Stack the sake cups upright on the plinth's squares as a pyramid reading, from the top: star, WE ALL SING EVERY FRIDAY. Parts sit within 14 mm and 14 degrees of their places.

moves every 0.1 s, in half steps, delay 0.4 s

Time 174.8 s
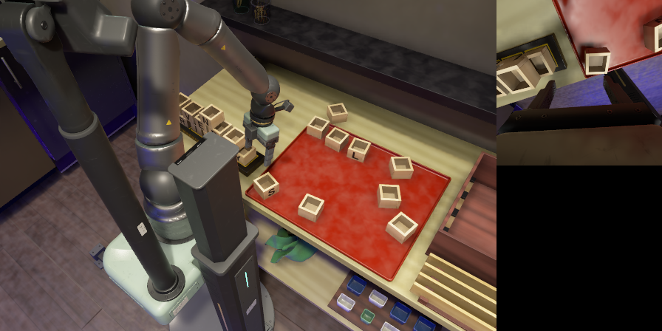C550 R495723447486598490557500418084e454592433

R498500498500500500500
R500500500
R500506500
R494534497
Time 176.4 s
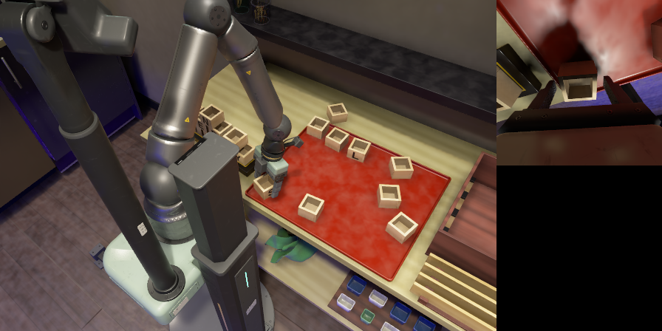C550 R499746438483598489554500416084e473606447

R500500500500500500490
R500500500500500500490
R500496500
R500476500500504500500
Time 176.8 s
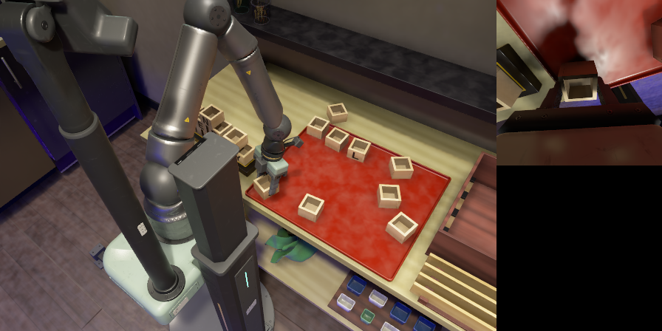C550 R499746438483598489554500416056e473606447

R498450502500510500500
R496426504500518500500
R493410509500524502500
R480410524500528502500
R466420541498530500500
R452434556498530500500
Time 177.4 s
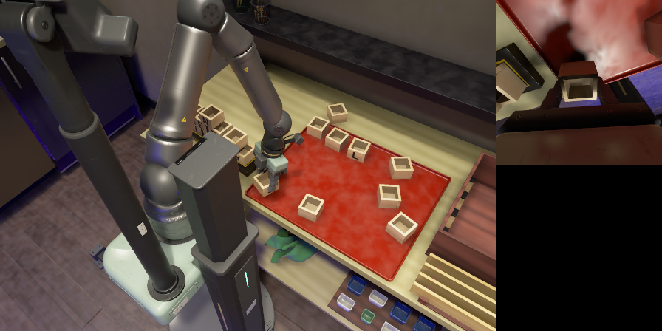C550 R498741439482598490551500414056e469602444

R445446565500528500500
R441460571500528502500
R439468574500530502500
R436472576502530500500
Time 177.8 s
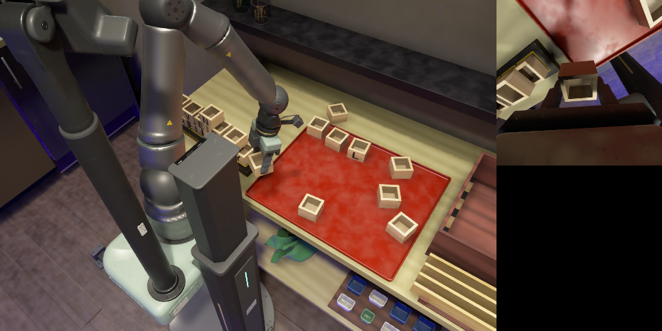C550 R494721444480598493532500405056e454591431

R435474574502528500500
R437476574500528500500
R436478576500530500500
R436476576502530502500
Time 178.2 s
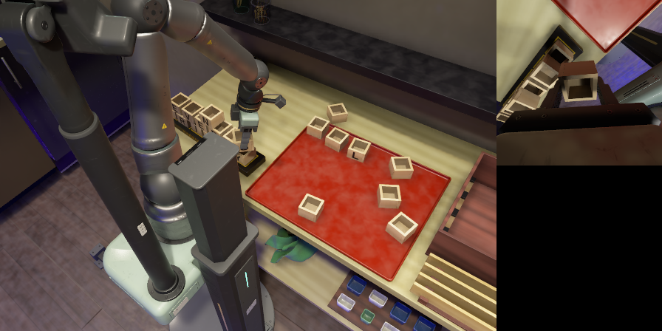C550 R481712459479598497510499401056e445587423

R436476576502530502500
R436478576500530500500
R436478576500528500500
R436480576502528500500
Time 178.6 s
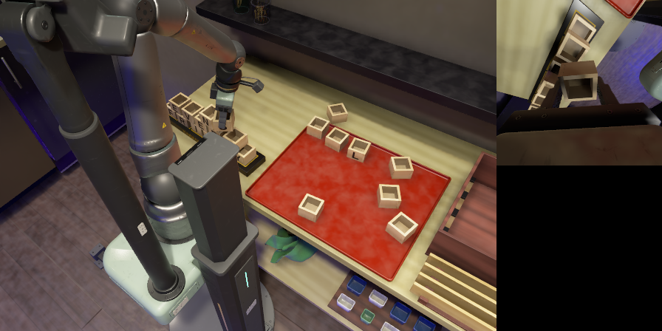C550 R467706476480598502488499401056e440587421

R436488576502530500500
R436502576500530500500
R439516574500528500500
R445538565502528500500
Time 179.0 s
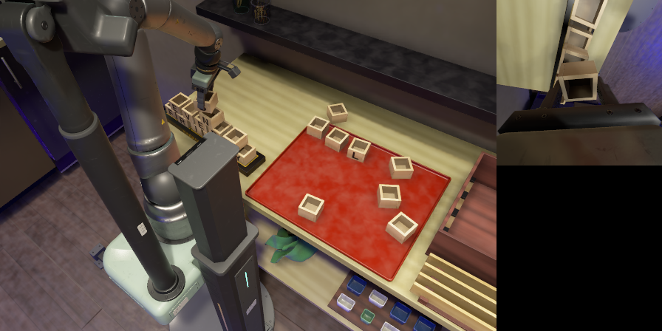C550 R452701493480598507466499406056e434588424

R455556550502526500500
R471558533502522500500
R486548517500516500500
R495526506500508500500
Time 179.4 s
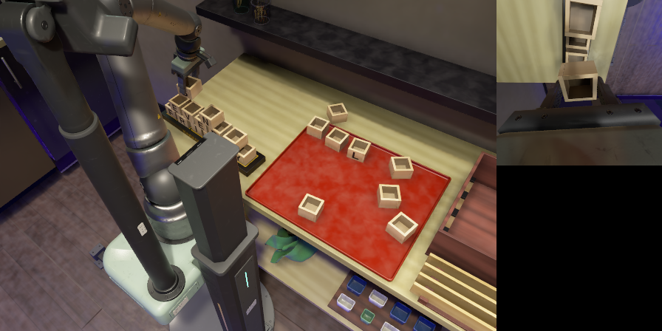C550 R438701510483598511446500416056e426592433

R500508502
hold
hold
R500520500
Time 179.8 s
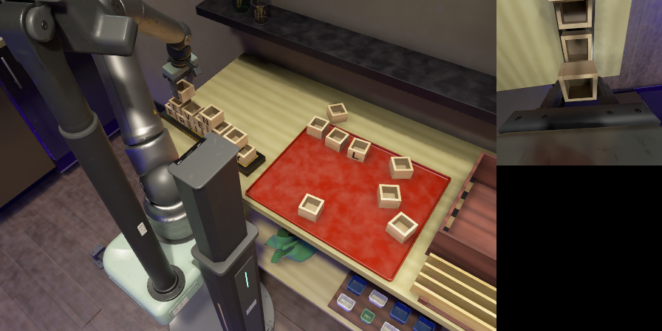C550 R431713518485598514432500426056e418599443

R498538498
R500534498
R500520500
R500510500
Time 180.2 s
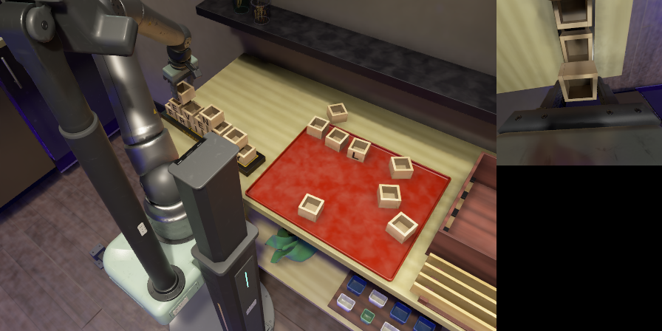C550 R431714519485598514432500427056e418599443

R500504500500500500518
R500502500
hold
hold
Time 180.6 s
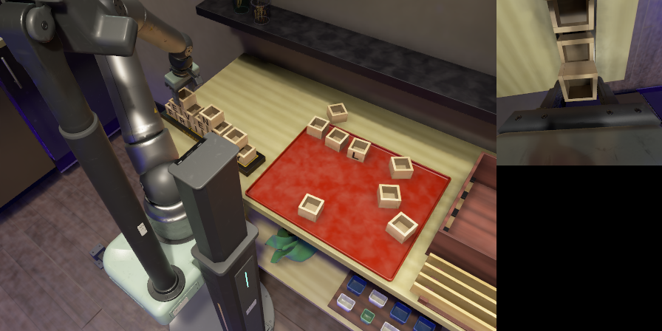C550 R431721519485598514432500427056e418602447

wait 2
R504474496
R511446491
R527428487500492500500
R548426485498484498500
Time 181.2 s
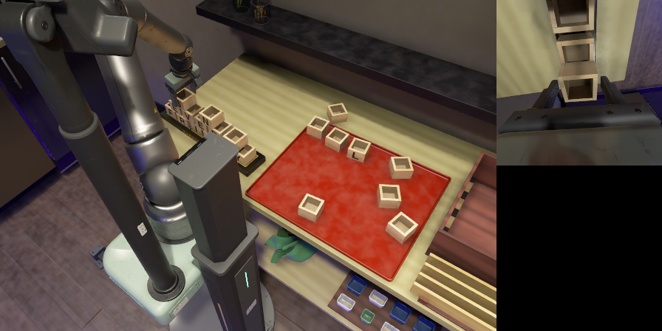C550 R431721519485598514432500427074e418602447

R574442483496480496500
R594466483496476496504
R604488486496474496500
R606498486496474496500
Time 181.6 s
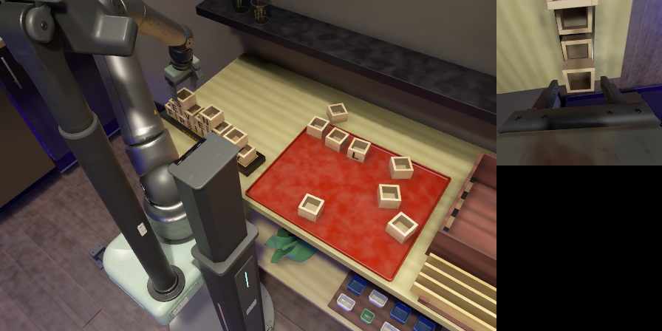C550 R434711517485598514433500425074e420597441

R606506486496472496500
R606508488498472496500
R606510488498474496500
R606510488499474494500
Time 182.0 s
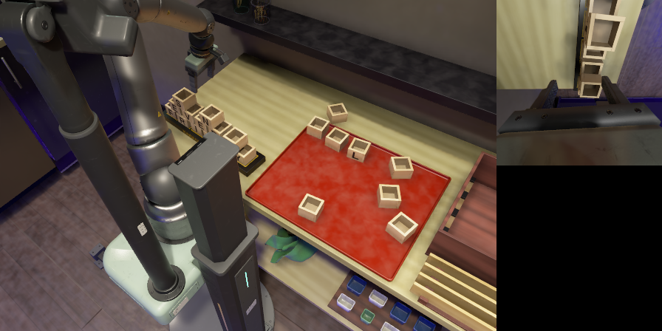C550 R453702513486599509448500415078e428595439

R608510488499474494500
R608510488499474494500
R608510488499474494500
R605510490501474494500
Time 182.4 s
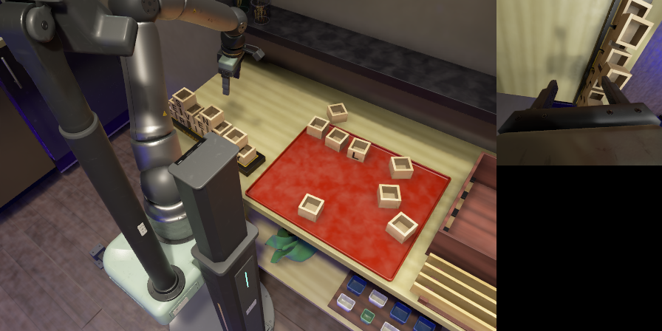C550 R477704510487599504467500406078e437598446

R605510490501474494500
R606510488501474494500
R608510488501474494500
R608512488501474494500
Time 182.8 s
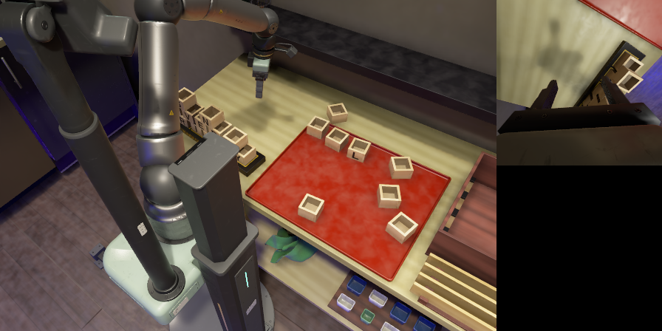C550 R501706508491600501487500401078e448603453

R603516490501474494500
R595520491501476494500
R575526493501480494500
R549528495502484496500
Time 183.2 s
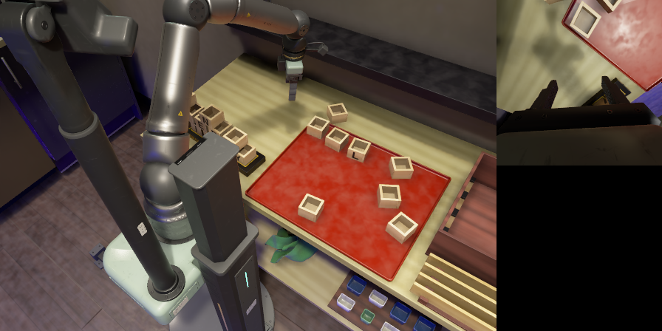C550 R525708505495600500507500400078e462610458

R522518498
hold
R500500500
R500500500
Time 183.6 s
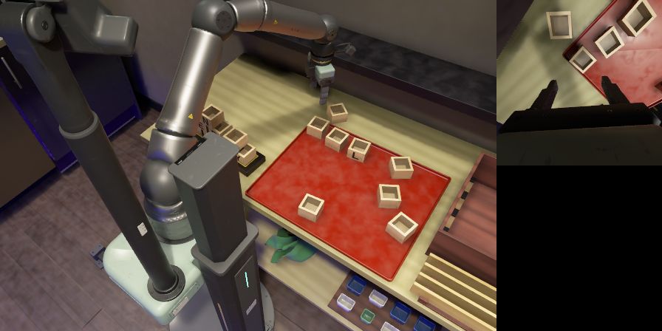C550 R546713503499600499525500403078e475618460

R500500496500498500500
R506500478500490496500
R514498459503480492500
R518498443503472488500
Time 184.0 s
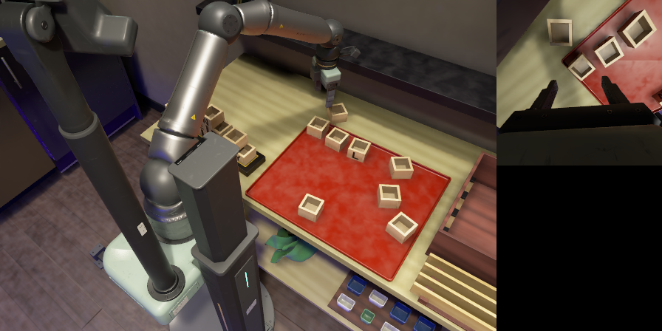C550 R549715503499600500529500404078e477620461

R520500438505470488500
R520500436507470489500
R522498436507468489500
R520498438507468489500
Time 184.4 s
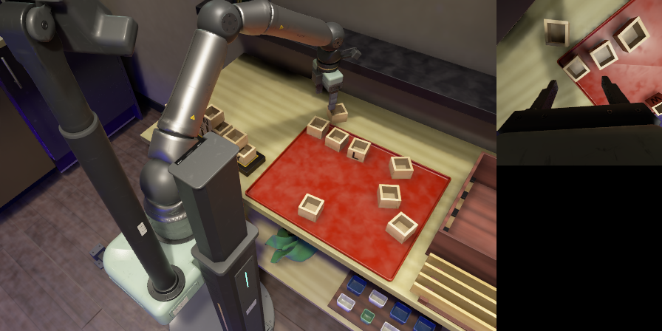C550 R550715498502600501537500407078e477617458

R520498436507468491500
R520498436507468491500
R520500438509470491500
R518500437511470493500
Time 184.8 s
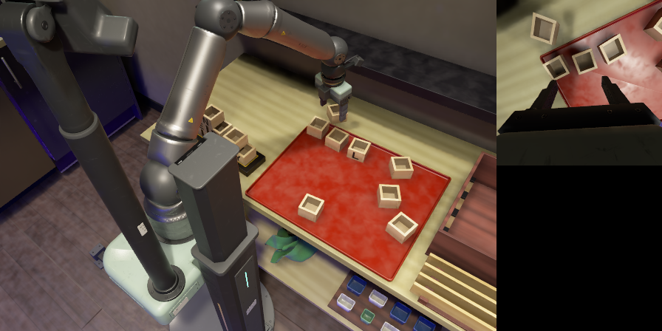C550 R555715484510599508558500418078e478609448

R518498435511468493500
R518500437511468493500
R518502439511468493500
R518506439511468495500
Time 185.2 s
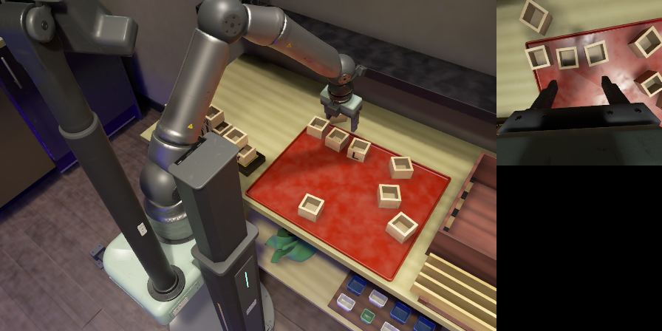C550 R559715470515597517576500435078e482603435

R516510441511468495500
R513518451511472495500
R509522465510476497500
R506516482
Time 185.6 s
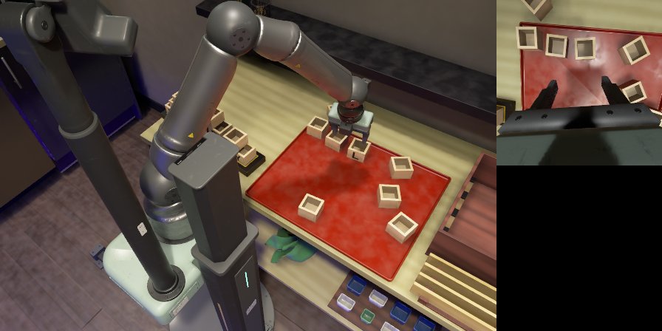C550 R563715456515595529589500455078e489600420

R502504496502496500500
R498500502
hold
hold
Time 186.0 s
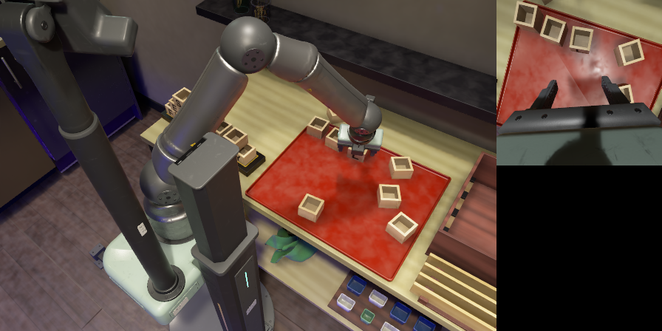C550 R566718445510592539597500475078e496602409

hold
R500502500
hold
hold
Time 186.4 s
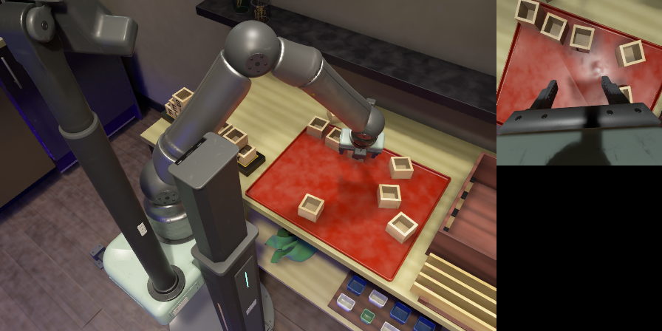C550 R566719444509591540597500477078e497603408

hold
R520504496494486501500
R543506494488472501500
R553508491486468501500
R553506489486468501500
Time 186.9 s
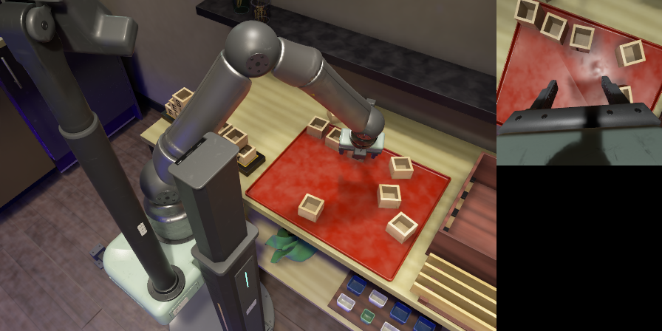C550 R566719444509591540597500477078e497603408

R555508489486466501500
R557508491486464499500
R557506491486466497500
R557508489486466497500
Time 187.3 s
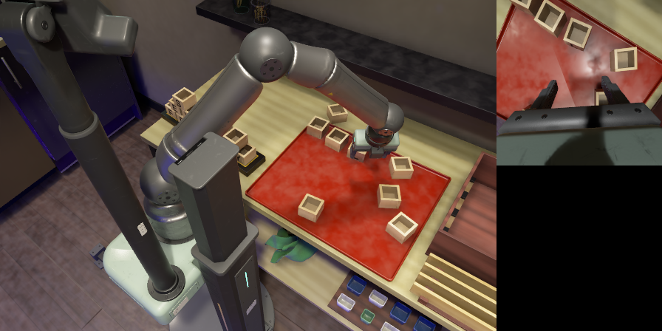C550 R575720443501594533600500497078e503608411

R557508489486466497500
R559508490488466495500
R559510490489466493500
R557512489487466493500
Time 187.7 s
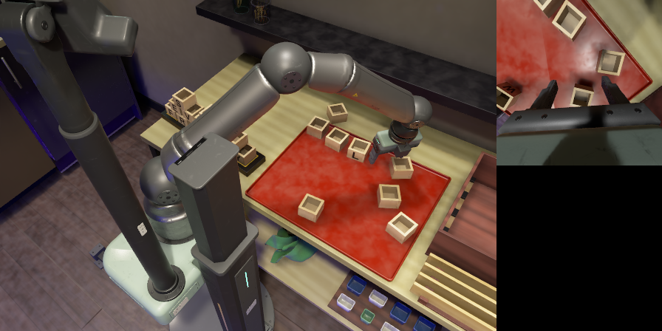C550 R588722440495597522597500524078e512619415

R557514491489466491500
R557516491489466491500
R549524491489468491500
R539530496491472491500
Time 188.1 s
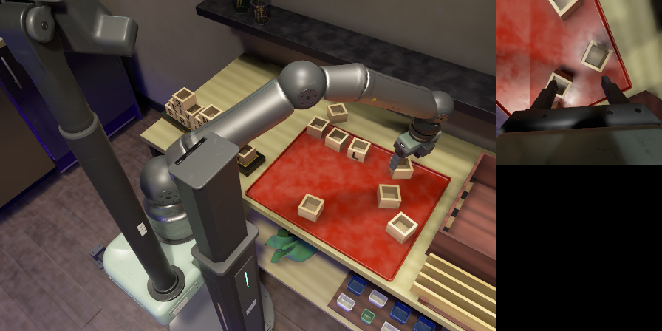C550 R601724438494599510587500549078e521631417

R520518498496484496500
hold
R502500500500500498500
R500500500
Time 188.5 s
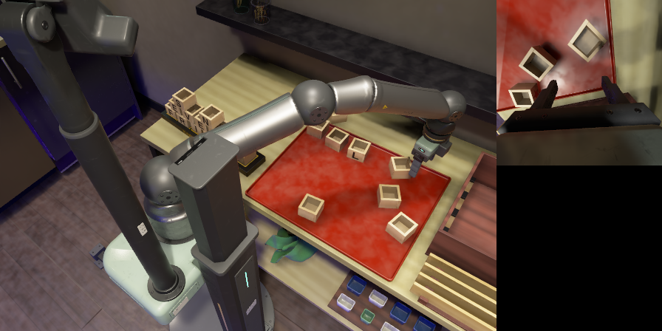C550 R613728436499600501572500570078e527645418

hold
hold
R487494515504496504500
R469486531507490509500
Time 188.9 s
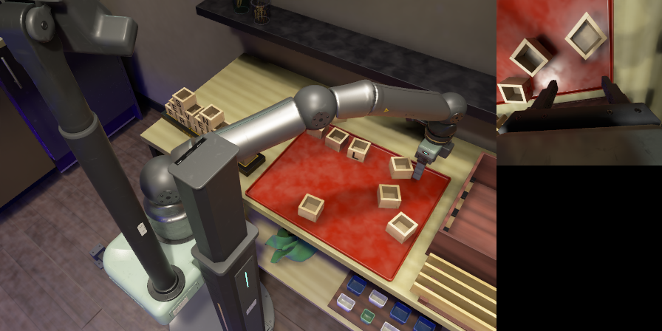C550 R615730436500600500569500573078e528649419

R449478545509486513500
R438472556513484515500
R434470560514482517500
R434470560512482519500
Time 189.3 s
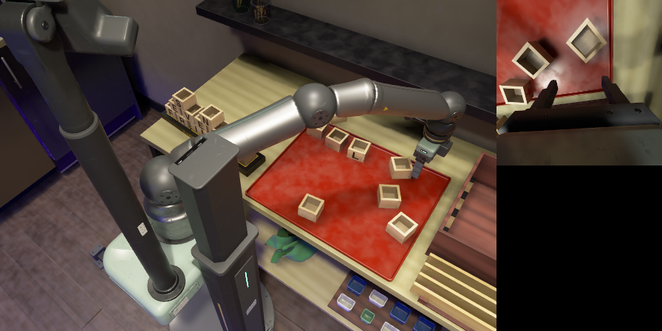C550 R612729438498600502567500574078e528648419

R432472562512482519500
R430474561512482519500
R432478558510482519500
R436486554510484519500
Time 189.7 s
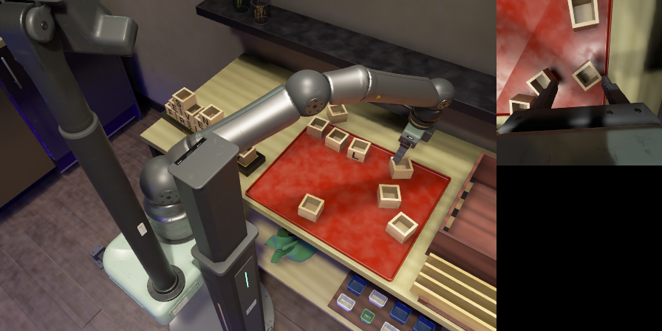C550 R599723450486598510557500582078e524640420

R450500541509488515500
R463510527505490511500
R481510512501494506500
hold
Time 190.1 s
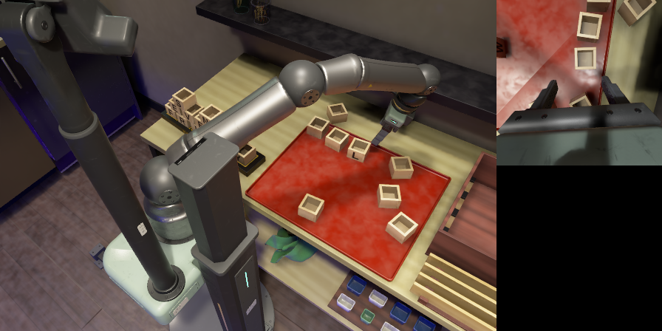C550 R583718464470594515545500589078e521635423

hold
hold
hold
R482508516498494496500
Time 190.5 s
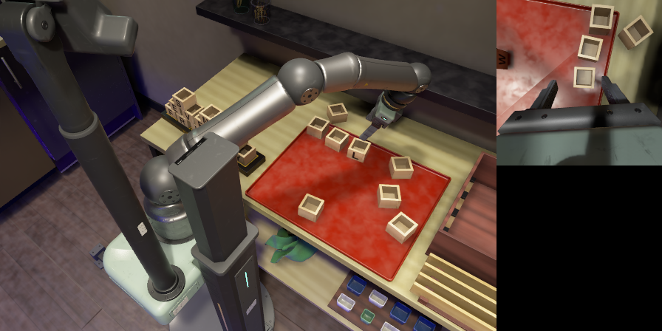C550 R577719469463592516539500592078e521635424

R464516535497486492500
R447520553495478487500
R436526560496474483500
R431530566496474482500
R433530566496474482500
R435534564498474482500
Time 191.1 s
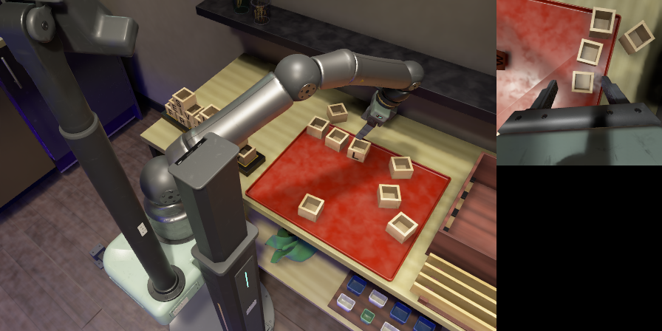C550 R573721472465593513534500594078e518633427

R438538558500474482500
R454540544499478486500
R471536529499484490500
R487522513
